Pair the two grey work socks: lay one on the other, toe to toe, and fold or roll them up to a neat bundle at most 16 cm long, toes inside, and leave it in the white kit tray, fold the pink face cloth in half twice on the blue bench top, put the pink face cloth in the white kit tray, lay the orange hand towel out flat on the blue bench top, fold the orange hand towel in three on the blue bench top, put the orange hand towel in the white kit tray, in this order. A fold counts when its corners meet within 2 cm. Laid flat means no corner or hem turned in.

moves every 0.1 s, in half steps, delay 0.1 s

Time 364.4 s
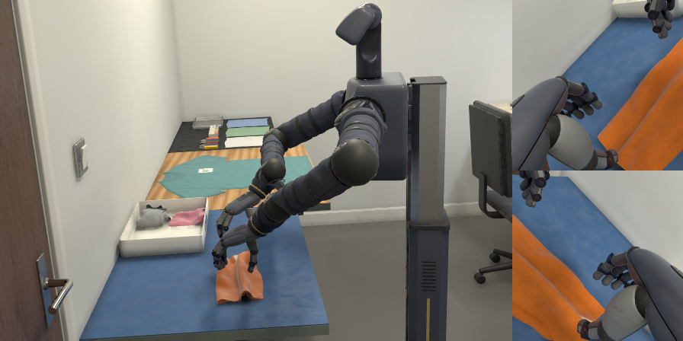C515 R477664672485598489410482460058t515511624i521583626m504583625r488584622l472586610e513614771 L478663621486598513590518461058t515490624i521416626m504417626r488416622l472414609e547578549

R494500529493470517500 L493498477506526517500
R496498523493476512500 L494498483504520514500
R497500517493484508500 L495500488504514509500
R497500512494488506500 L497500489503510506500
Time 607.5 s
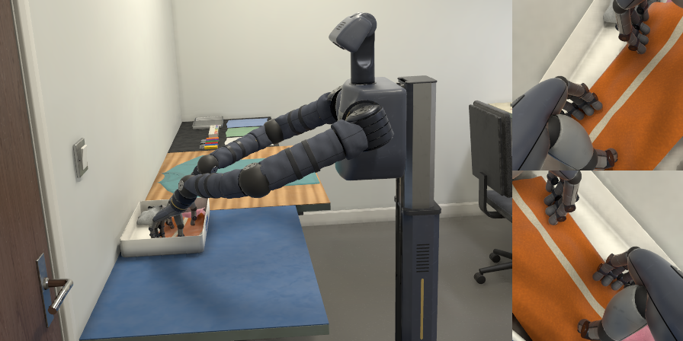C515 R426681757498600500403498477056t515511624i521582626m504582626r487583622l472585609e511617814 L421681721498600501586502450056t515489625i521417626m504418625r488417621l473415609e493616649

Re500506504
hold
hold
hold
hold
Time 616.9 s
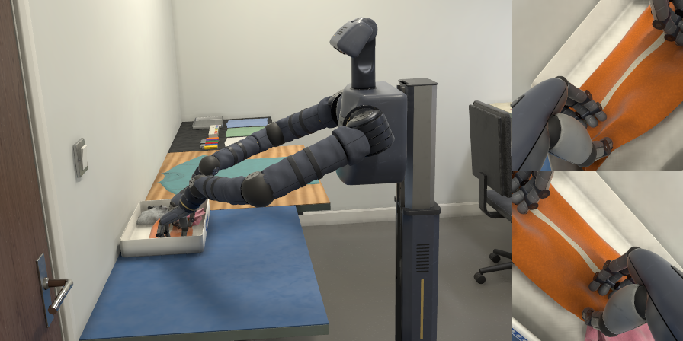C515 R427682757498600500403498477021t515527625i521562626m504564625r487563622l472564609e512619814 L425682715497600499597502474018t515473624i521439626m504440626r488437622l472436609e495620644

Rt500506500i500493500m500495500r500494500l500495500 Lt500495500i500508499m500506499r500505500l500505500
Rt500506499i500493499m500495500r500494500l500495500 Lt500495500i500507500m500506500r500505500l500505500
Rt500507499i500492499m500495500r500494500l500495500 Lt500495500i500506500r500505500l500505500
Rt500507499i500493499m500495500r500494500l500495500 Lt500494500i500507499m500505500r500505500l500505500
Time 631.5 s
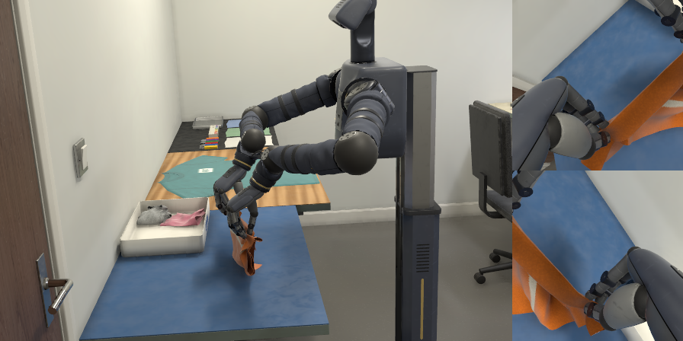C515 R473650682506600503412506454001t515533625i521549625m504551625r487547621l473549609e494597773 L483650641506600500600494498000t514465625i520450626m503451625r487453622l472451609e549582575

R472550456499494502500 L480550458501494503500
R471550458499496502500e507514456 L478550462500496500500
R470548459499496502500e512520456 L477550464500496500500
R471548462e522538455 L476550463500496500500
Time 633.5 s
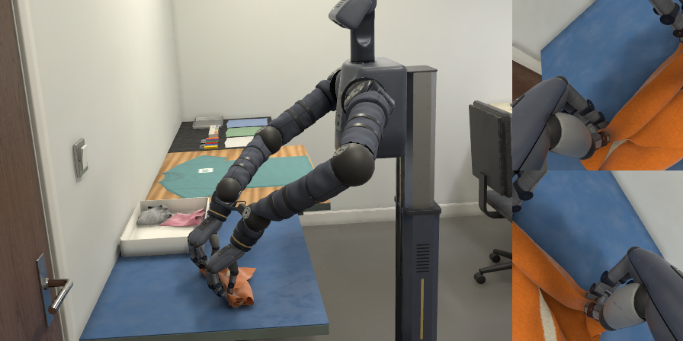C515 R456678656504600503416505445001t515533625i521549625m504551625r487547621l473549609e504608741 L469679617505600500600495508000t514465625i520450626m503451625r487453622l472451609e548588577

hold
Rt501515495i500496498m500500499r500505501l498504501 Lt502486495i501507497m501499499r499495500l499496501
Rt500501498i500510501m500512500r499517502l498513501 Lt501501499i502489502m501488500r499487501l498485501
R499500502t500488499i500521501m500521501r498527502l500521501 Lt501513500i501481501m500475502r499477500l499477501
Rt500484500i499522500m500517500r500518500l501522500 Lt500517500i499478499m500481500r499476501l501477499
Rt500485501i500518499m500514500r502508498l501513499 Lt500515500i499484499m500487499r501485499
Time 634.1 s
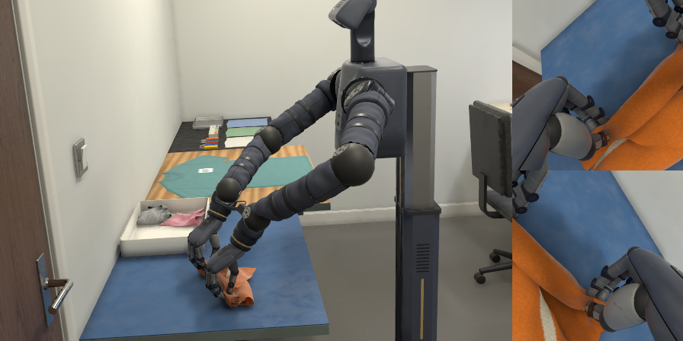C515 R456678656504600503416505445019t515530624i521562626m504565626r486567624l471565611e504608741 L469679617505600500600495508019t515470624i522437627m504434627r486437622l470434611e548588577

Ri500508499r502505498l501507499 Lt500507500m501495499r501493499
Rt500498500l500504499
Rm500501500
hold
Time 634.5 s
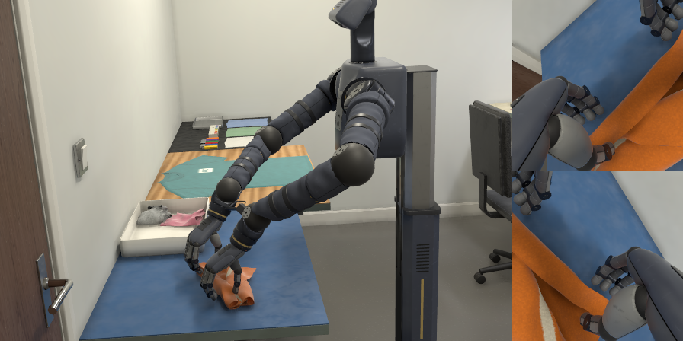C515 R456678656504600503416505445040t515519624i521574625m504575626r488574621l472576609e504608741 L469679617505600500600495508040t515481624i521426626m504426625r487426622l472423609e548588577

hold
hold
R497480498 L497478501
R494458499 L493458500
R493448505 L492450498500502500500
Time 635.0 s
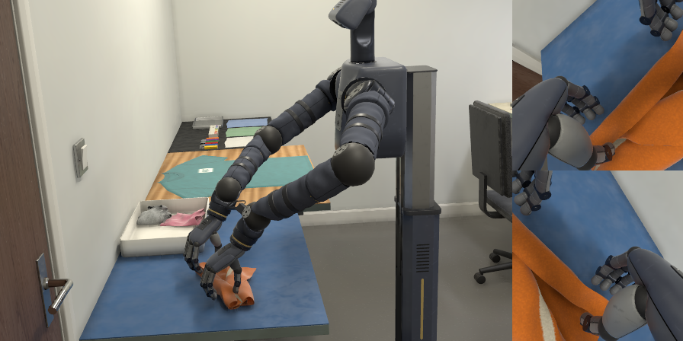C515 R455675655504600503416505445040t515519624i521574625m504575626r488575621l472577609e503607741 L468675617505600501600495508040t515481624i521426626m504426626r487425621l472423609e548587577

R494450515 L494450499
R495454541499502502500e475482555 L495458493499506502500
R495460571498504503500e473486586 L497466489500510504500e514474492
R498466591498506503500e480492602 L501472487500510504500
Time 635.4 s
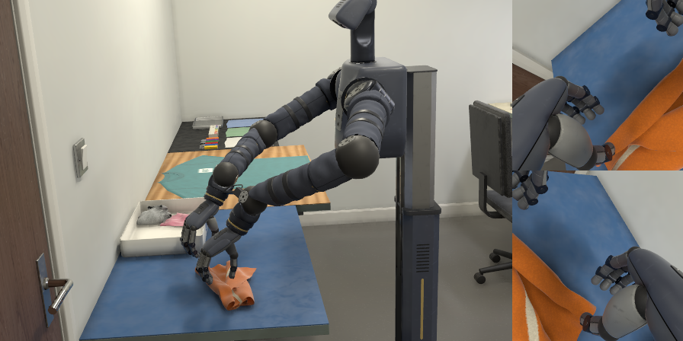C515 R454664662503600502416504446040t515519624i521574625m504575626r488575621l472577609e497603753 L467666615504600500600496504040t515481624i521426626m504426626r487425621l472423609e551582575

R499468597498506503500e488492604 L501472487500510504500
R500466599497506505500e495492604 L504476486501512503500
R501466598497506505500e502490603 L503474483502512504500
R499468597498506503500e508488597 L501474482501512505500
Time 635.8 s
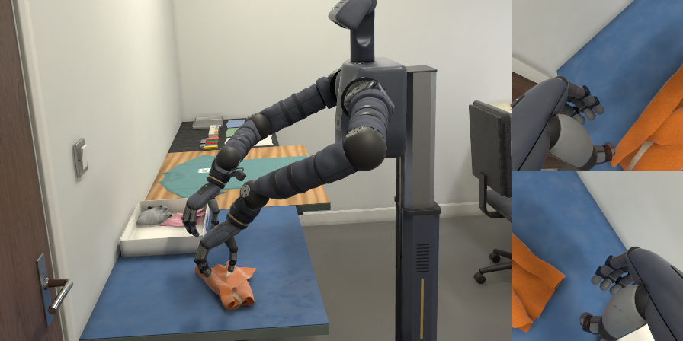C515 R453657683499600500413499450040t515519624i521574625m504575626r488575621l472577609e496601776 L467660612501600500600499495040t515481624i521426626m504426626r487425621l472423609e555578573

R498470598498506503500e514486594 L502474485500512504500
R494474601496506502500e520484593 L501478487500512504500
R488480600499506502500e525482589 L502480489500510504500
R481490600499506502500e528484579 L503484490501510503500
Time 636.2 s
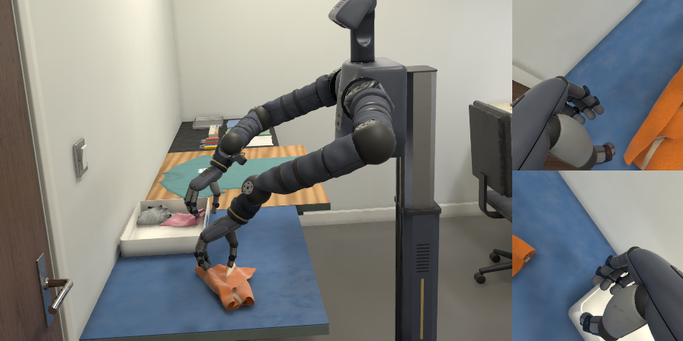C515 R452651705496600498411495454040t515519624i521574625m504575626r488575621l472577609e500598797 L468655609497600500599503487040t515481624i521426626m504426626r487425621l472423609e559575572

R473496598499504502500e531486574 L502488492501508503500
R468504597499504502500e532486565 L504492493501506503500
R465506595499504502500 L504492498501508503500
R465508595499504502500 L504492498501508503500
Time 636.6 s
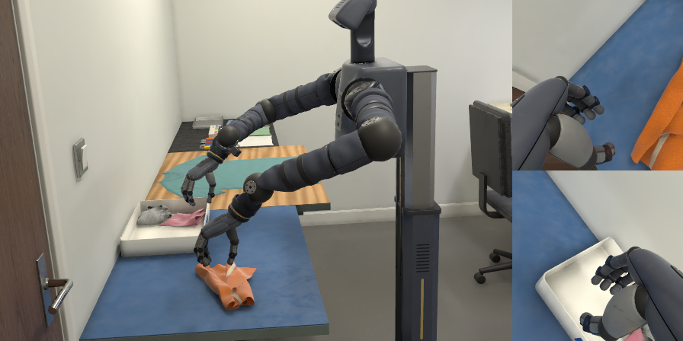C515 R446650726494600497410493458040t515519624i521574625m504575626r488575621l472577609e508595812 L468652607495600501598505481040t515481624i521426626m504426626r487425621l472423609e562573572

R465510595 L505494496501506503500
R465510595499504502500 L505494496500506500500
R465508595e528480539 L504494498500506500500
R465508595499504502500 L502492497501506503500
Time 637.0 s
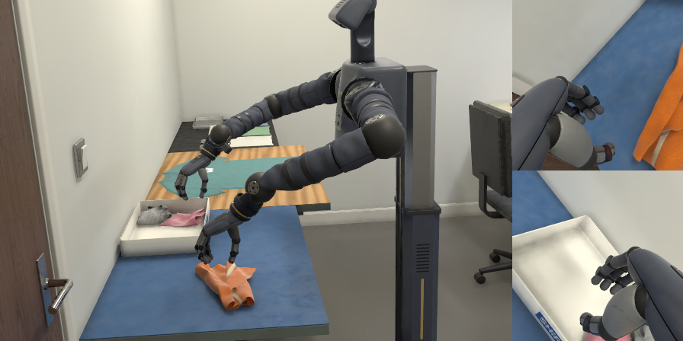C515 R438652747493600496409492460040t515519624i521574625m504575626r488575621l472577609e514592822 L469651607494600501597506475040t515481624i521426626m504426626r487425621l472423609e563572572

R462508596501504503500 L502492497501508503500
R465510595501504503500 L505494496501508503500
R468508590 L505494496502506501500
R473506574499502502500 L504496498500504500500
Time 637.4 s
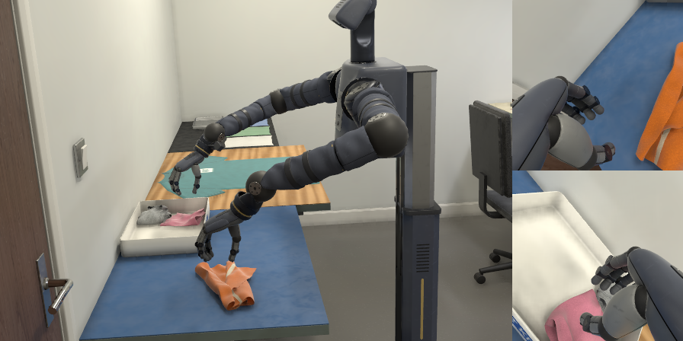C515 R431654766491600497408491462040t515519624i521574625m504575626r488575621l472577609e518590826 L469649606492600502595508471040t515481624i521426626m504426626r487425621l472423609e565572572

R478504557499502502500 L501496498499504502500
R489502531
hold
R500500500
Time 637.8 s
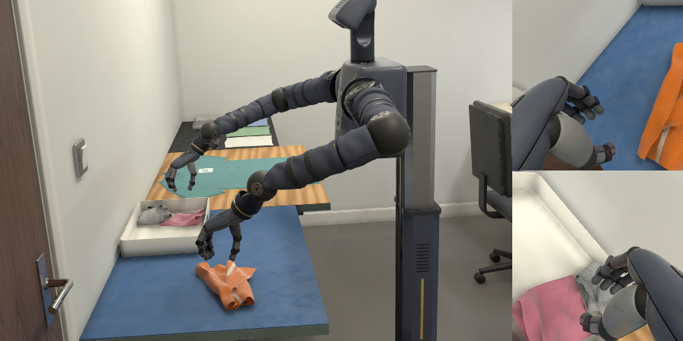C515 R426655778490599496408490463040t515519624i521574625m504575626r488575621l472577609e520589828 L470649606491600502594509468040t515481624i521426626m504426626r487425621l472423609e565571572

hold
hold
R500510500e497504501 L502510501e500510500
R500528500e497520501 L502526501e500526500
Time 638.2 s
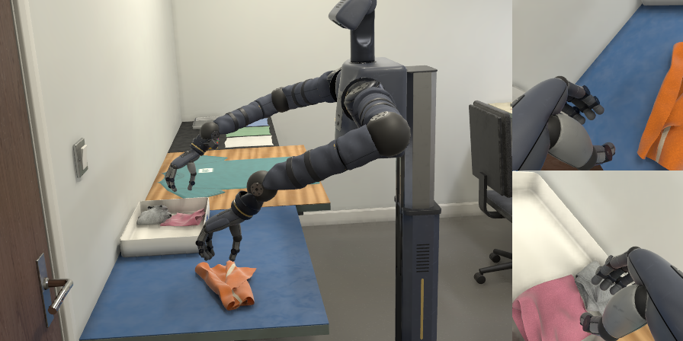C515 R426656778490599496408489463040t515519624i521574625m504575626r488575621l472577609e520589828 L470650606491600502594509468040t515481624i521426626m504426626r487425621l472423609e565572572

R500540500e500538500 L500540500e500538500
R501542498e500544500 L498542499e500542500
R500538500e502540501 L500538500e500542500
R500526500e500530500 L500526500e502530501
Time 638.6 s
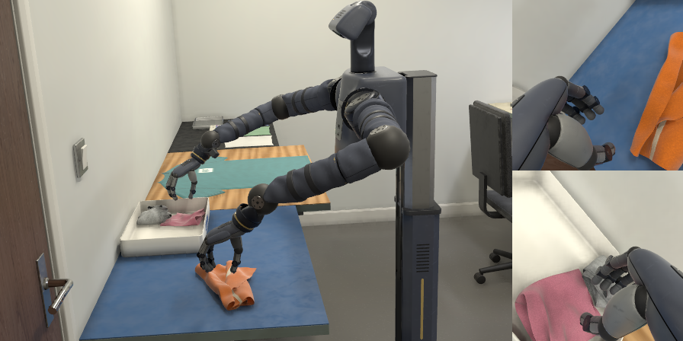C515 R426665778490599496408490463040t515519624i521574625m504575626r488575621l472577609e520598828 L470659606491600502594509468040t515481624i521426626m504426626r487425621l472423609e565581572

hold
hold
hold
hold
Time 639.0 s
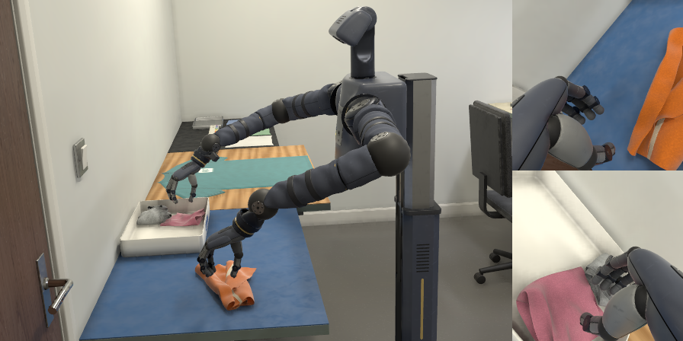C515 R426666778490599496408490463040t515519624i521574625m504575626r488575621l472577609e520600828 L470660606491600502594509468040t515481624i521426626m504426626r487425621l472423609e566582572

hold
R501504503501494498500t500501500m500499500r500498500l500498500
R503508506501484498500t500506499i500498500m500498499
R501508510501476498500t500502500m500498500
R499510513501472498500t500506500i500497500m500498500
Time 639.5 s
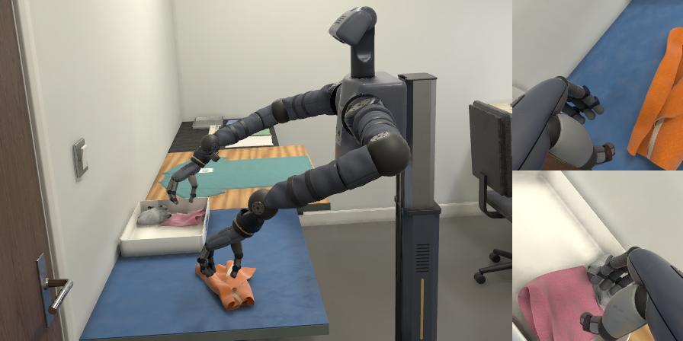C515 R426667779492600496411491456036t515522624i521573625m504573625r488573621l472575609e520600828 L470660606491600502594509468040t515481624i521426626m504426626r487425621l472423609e565582572

R500510512502468497500t500498500i500501500m500501500
R502512513504466498500t500498500i500500501m500499500
R502512513504466498500i500501500
R502512513502466497500m500499500
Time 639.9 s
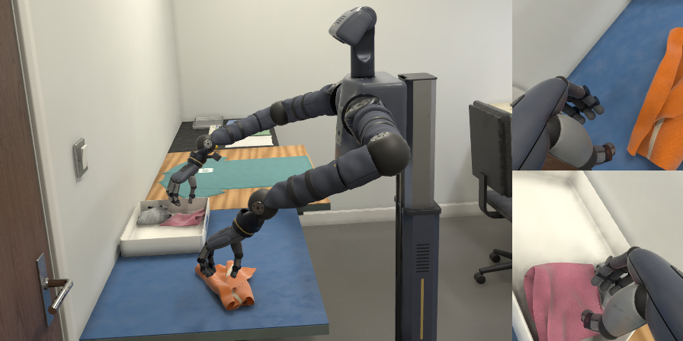C515 R426670782495600496424494436036t515522624i521573626m504573625r488573621l472575609e518603825 L470660606491600502594509468040t515481624i521426626m504426626r487425621l472423609e565582572

R502512513502466497500
R500512512503468499500
R501516510503474499500
R500520507501482498500
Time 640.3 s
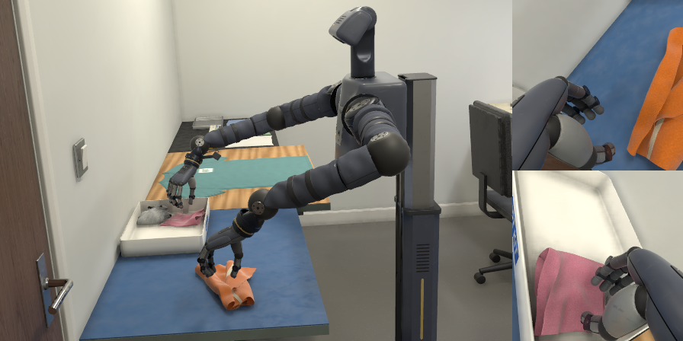C515 R427672785497600497442496419036t515521624i521573625m504572625r488573621l472575609e515607820 L470660606491600502594509468040t515481624i521426626m504426626r487425621l472423609e565582572

R501522505501490498500
R501524503503494499500
R501524503503496499500
R502522501
